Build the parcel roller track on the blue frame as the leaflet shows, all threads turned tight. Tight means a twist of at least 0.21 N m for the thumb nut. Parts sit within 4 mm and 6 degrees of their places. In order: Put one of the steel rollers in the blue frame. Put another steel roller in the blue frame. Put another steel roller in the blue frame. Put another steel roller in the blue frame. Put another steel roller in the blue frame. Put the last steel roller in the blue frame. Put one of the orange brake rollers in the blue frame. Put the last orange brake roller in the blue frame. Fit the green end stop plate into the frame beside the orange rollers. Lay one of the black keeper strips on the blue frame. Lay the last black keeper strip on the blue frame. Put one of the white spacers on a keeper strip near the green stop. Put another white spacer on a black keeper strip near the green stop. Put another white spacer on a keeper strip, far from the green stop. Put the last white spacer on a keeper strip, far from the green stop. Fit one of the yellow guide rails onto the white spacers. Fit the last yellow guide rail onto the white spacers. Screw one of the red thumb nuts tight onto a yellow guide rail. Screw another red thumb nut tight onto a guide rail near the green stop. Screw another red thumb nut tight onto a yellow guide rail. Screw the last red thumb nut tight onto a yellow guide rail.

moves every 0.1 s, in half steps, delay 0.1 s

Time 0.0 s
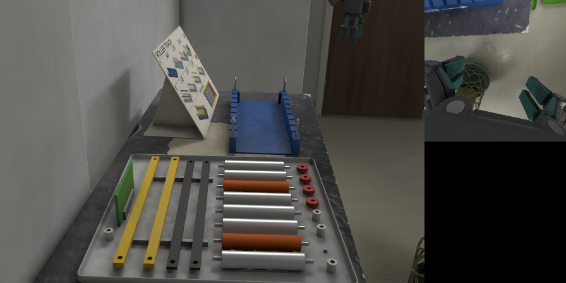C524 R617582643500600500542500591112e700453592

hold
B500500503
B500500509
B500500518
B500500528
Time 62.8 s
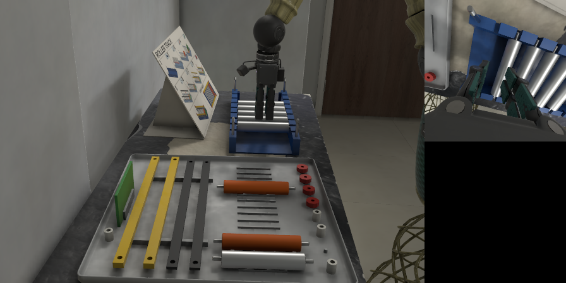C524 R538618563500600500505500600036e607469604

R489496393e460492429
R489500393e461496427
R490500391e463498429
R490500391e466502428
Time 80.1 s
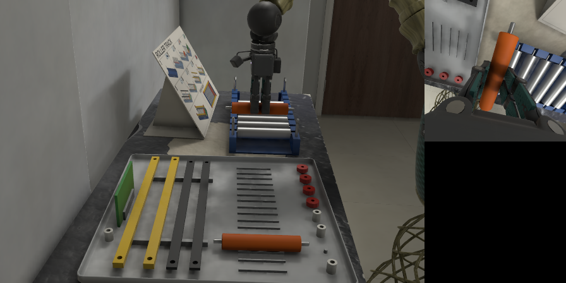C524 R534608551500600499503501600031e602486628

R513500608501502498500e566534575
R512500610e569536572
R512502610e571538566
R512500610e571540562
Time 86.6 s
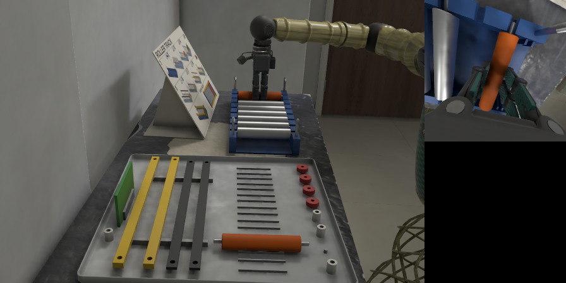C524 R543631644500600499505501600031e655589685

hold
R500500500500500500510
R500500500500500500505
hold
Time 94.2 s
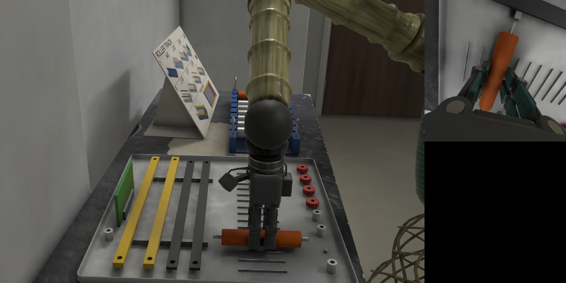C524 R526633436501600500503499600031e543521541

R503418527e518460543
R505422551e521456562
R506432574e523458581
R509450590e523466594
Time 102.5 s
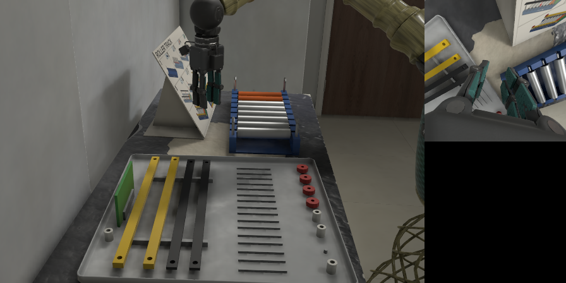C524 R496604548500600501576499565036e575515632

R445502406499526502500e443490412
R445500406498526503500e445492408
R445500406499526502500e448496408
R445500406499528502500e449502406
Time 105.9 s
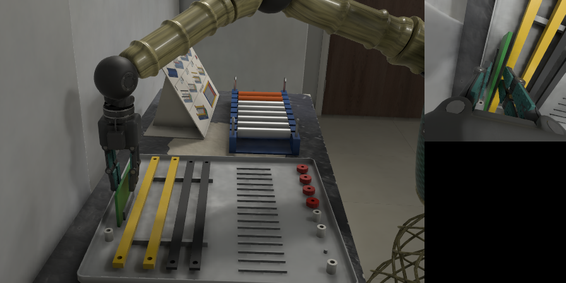C524 R453625472500600500600500497026e537532551

hold
hold
R500498500
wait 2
R500490500
R500480500
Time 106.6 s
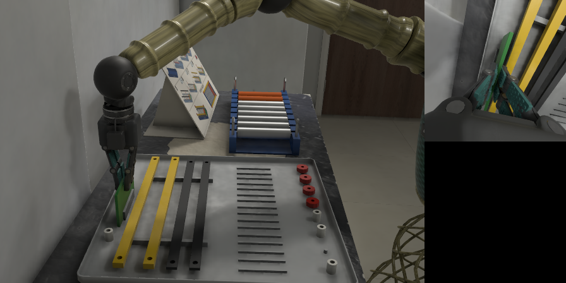C524 R453625472500600500600500497006e537532551

R501458498
R503438502e513472507
R513422517500496500500e517460525
R524416535500490500500e524448545
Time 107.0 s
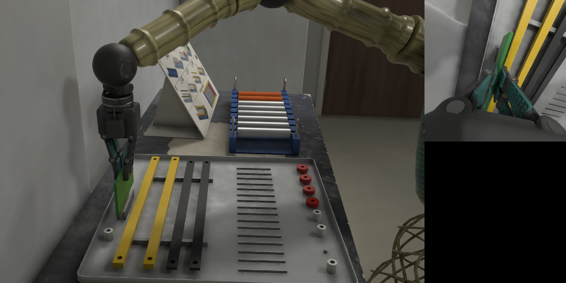C524 R453617472500600500600500497006e539528552

R536426556500486500500e529444568
R546442573500482500500e534446586
R555460584501478498500e535456597
R559472590501476498500e538464601
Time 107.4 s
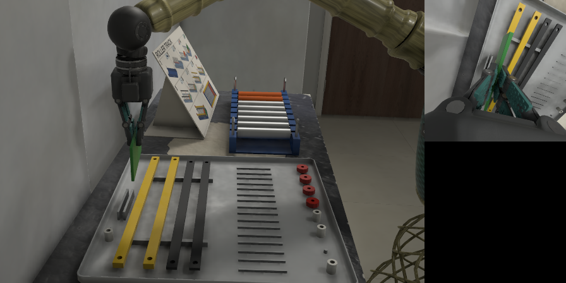C524 R460601484499600500600501507006e545516566

R559482590500476497500e539472603
R560488591500476497500e540480601
R561496593501476498500e543486601
R559498595501476498500e545492597
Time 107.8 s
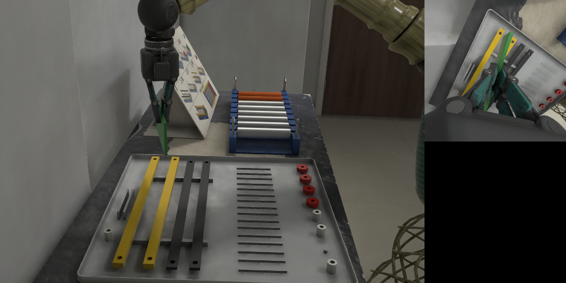C524 R473596503499600500597501525006e554509589

R559500592501476498500e548498597
R559500592501476498500e549502595
R558500594501476498500e553506593
R557500596500476497500e556510593
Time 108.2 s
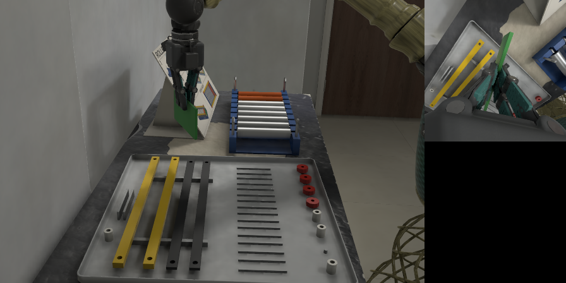C524 R485596524499600500591501542006e564508611

R554502596502476497500e559516590
R554502596501474498500e561520589
R554502596501474498500e565524587
R553500598501476498500e568528587
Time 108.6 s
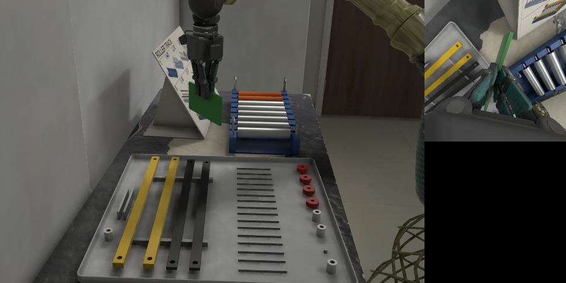C524 R497596545499600500581501558006e578511632

R551502599501476498500e570534583
R550502598501476498500e574538581
R550500598501476498500e576544575
R547500599501476498500e577548571
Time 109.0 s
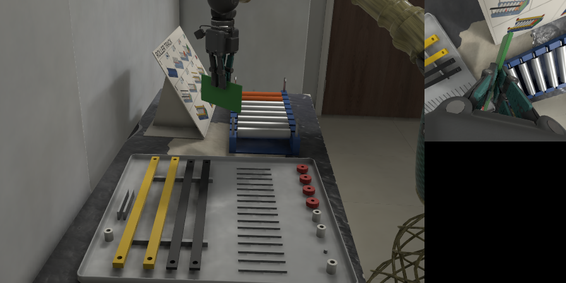C524 R508596567499600499569501572006e593518651

R546502600501476498500e578554569
R546500600501476498500e579558565
R546500600501476498500e578564559
R545502602503476500500
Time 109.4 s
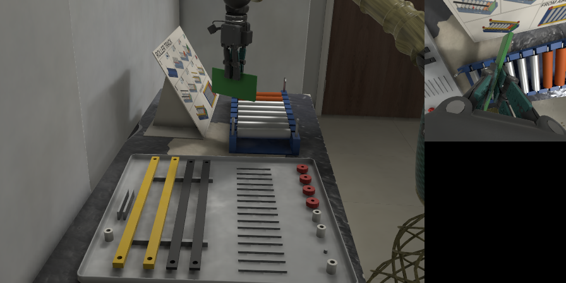C524 R518596589499600499555501584006e611530666

R544502603503476500500
R542500602501474498500
R542500602501474498500
R540502601502476497500
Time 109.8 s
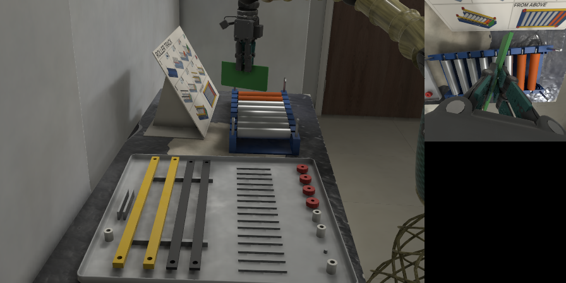C524 R527596611498600499538502592006e628546678

R540504601502476497500
R540508601503476500500
R540516601503478500500
R538526597501478498500
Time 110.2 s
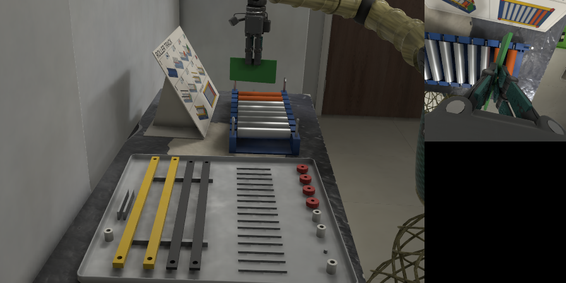C524 R535597633499600499521501598006e643565684

R531540580501480498500
R525550560501486498500e536560501
R516550536501492498500e532536501
R507546515503496500500e520522500
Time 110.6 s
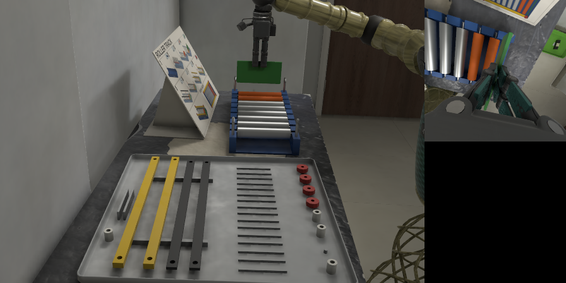C524 R542605651499600498507502600006e653583685

R500530500
R499512494
R500502493
hold
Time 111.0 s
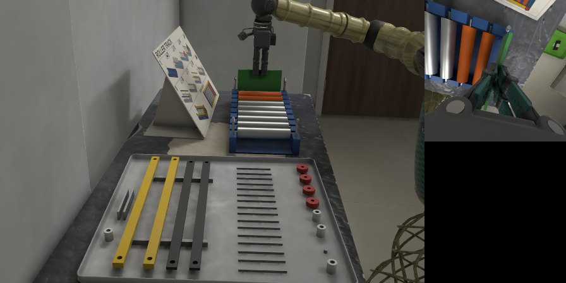C524 R543612654499600499505501600006e655586685

hold
hold
R501500498
hold
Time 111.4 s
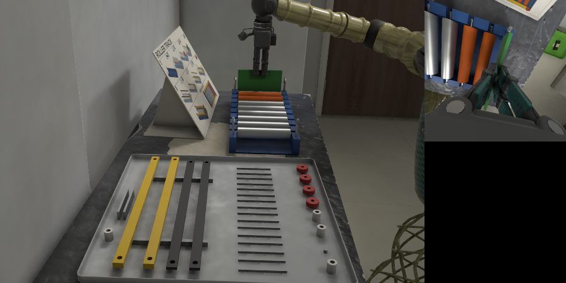C524 R543612653499600500505500600006e655585685

hold
hold
hold
hold
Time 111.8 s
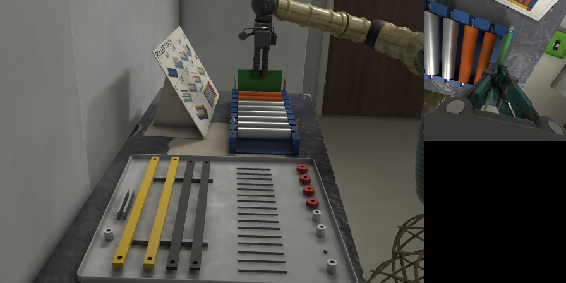C524 R543612653499600500505500600006e655586685

R500502503
R500500503
hold
R500498497
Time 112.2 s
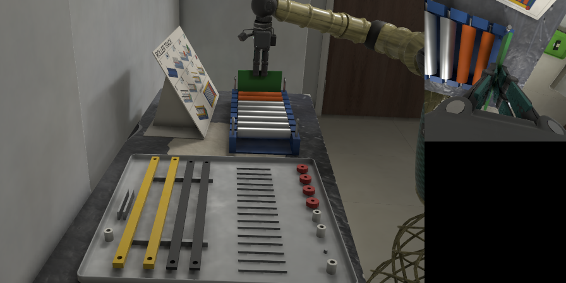C524 R543613654499600499505501600006e656587685

hold
hold
hold
hold
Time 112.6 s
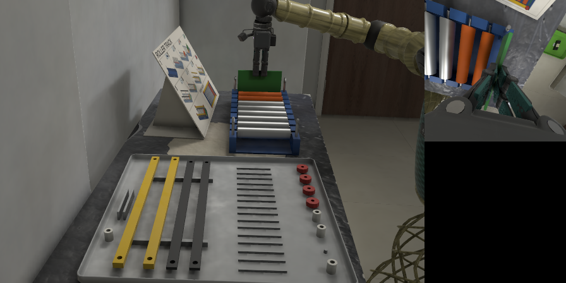C524 R543613654499600500505500600006e655586685

hold
hold
hold
hold
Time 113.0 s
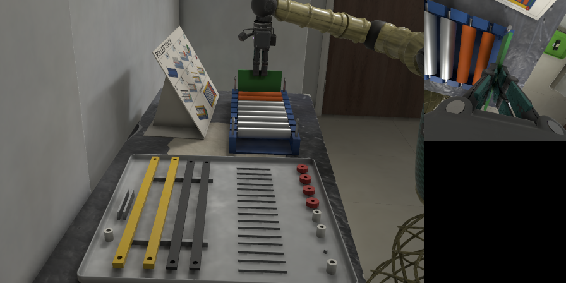C524 R543613654499600500505500600006e655586685

hold
hold
R501498498
R501496496
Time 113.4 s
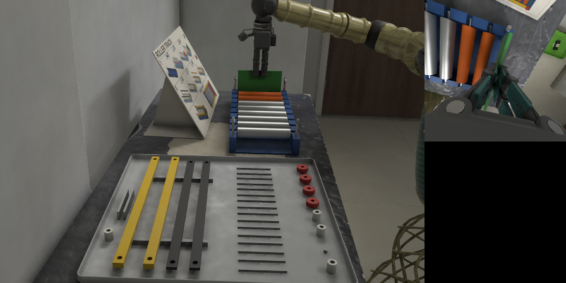C524 R543613654499600500505500600006e656587685

hold
hold
hold
hold
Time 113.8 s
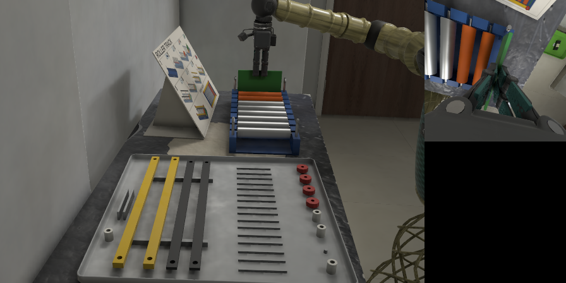C524 R543613654499600500505500600006e655586685

hold
hold
hold
hold
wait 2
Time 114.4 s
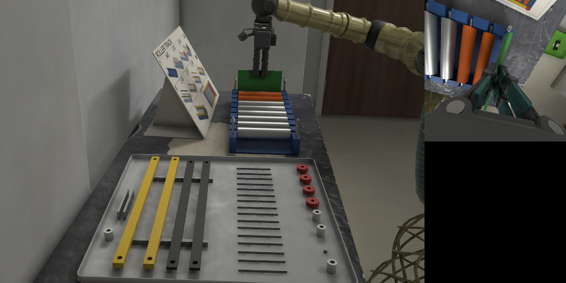C524 R543613654499600500505500600006e655586685

hold
hold
hold
hold
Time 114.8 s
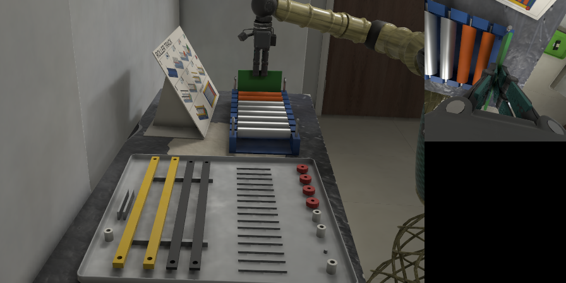C524 R543613654499600500505500600006e656587685

hold
hold
R501496496
R500494493
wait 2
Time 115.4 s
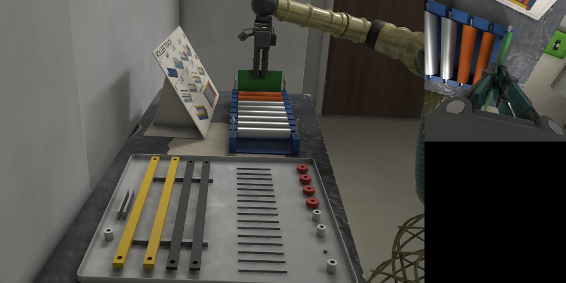C524 R543612653499600500505500600006e655586685

hold
R500498497
R498498496
R497500498
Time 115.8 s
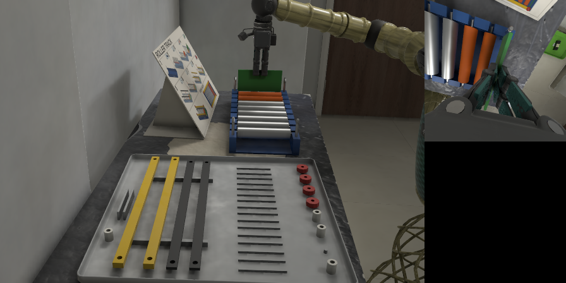C524 R543612653499600500505500600006e655586685

R497504498
R498508496
R500510497
R498512499
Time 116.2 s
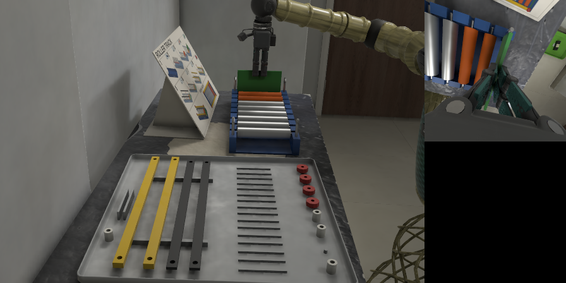C524 R543613653499600500505500600006e655586685

hold
R497512500
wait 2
R498506499
R500502500
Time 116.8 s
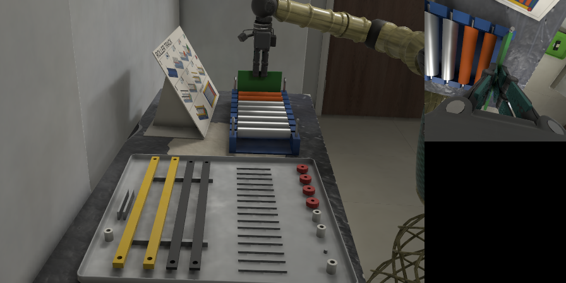C524 R543613653499600500505500600006e655586685

hold
R499502502
R499502502
R500502503
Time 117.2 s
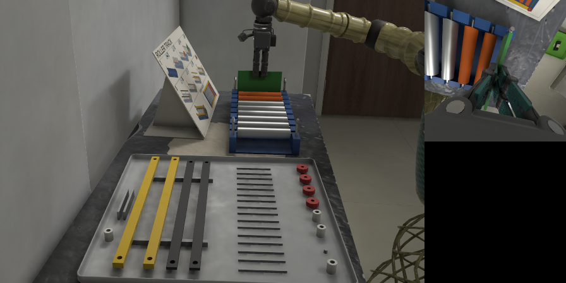C524 R543613653499600499505501600006e655586685

hold
hold
hold
R498500496
hold
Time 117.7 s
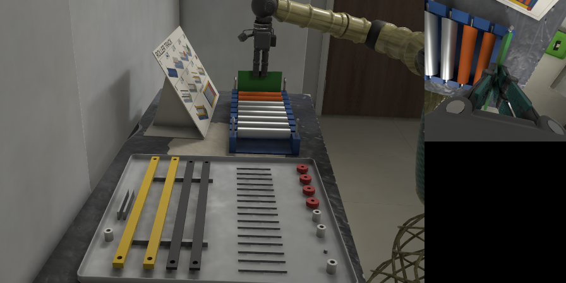C524 R543613653499600500505500600006e655587685

R499502494
R499502494
R499502494
R499500494
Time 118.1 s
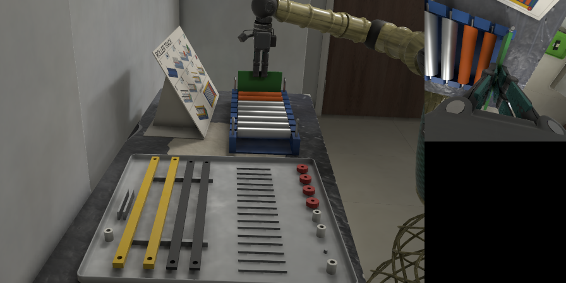C524 R543613653499600500505500600006e655586685

R497500493
hold
hold
R498502496
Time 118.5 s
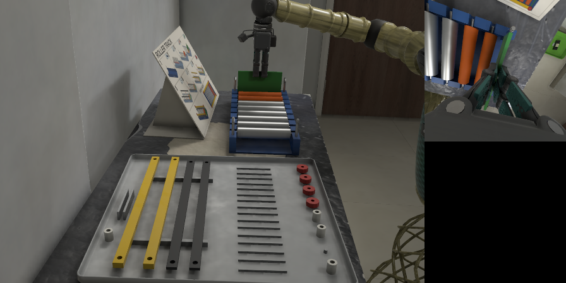C524 R543613652499600501505500600006e655586685

R500502497
R498506499
R498510499
hold
R497510500
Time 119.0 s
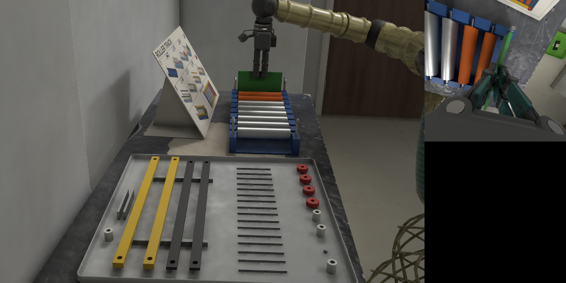C524 R543613652499600500505500600006e655586685

hold
hold
R498504499
R498502499
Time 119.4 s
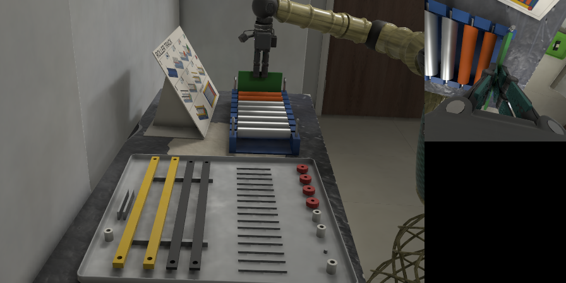C524 R543614653499600500505500600006e656587685

R500502500
R499502502
R499502504
R499498504
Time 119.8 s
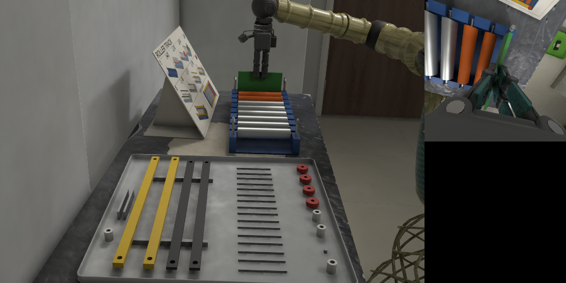C524 R543614653499600500505500600006e656587685

hold
R500498500
R500498497
R501498496
